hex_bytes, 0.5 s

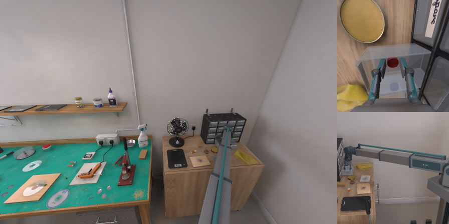R 565 829 937, -2 99 14, -9 -14 99, 35. Base. Camera 861, 0 43 90, 100 0 0

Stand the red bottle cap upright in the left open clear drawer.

8037F7648800800800A1A800800800
